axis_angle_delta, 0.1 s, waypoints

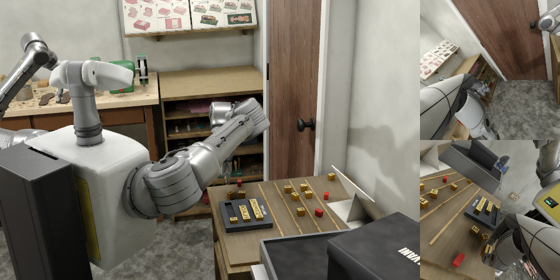R 591 17 68, 0 0 -100, -79 -62 0, 7, tips 16 34 134, 17 66 136, 7 47 74, -11 44 66. L 381 558 337, 0 0 -100, -100 0 0, 104, tips 9 10 133, 25 -112 135, 6 -113 135, -11 -113 131. Camera -527 -882 823, 70 60 -39, 64 -77 -5

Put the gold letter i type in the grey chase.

right position: -3.6 -3.2 2.1; rotation: -0.10 0.06 0.99 22.6; gripper: 0.0; thumb: 0.2 2.1 -0.7; index: 0.3 -2.2 -0.8; middle: 0.0 0.0 -0.2; ring: 0.0 0.1 -0.3
left position: 0.0 0.0 0.0
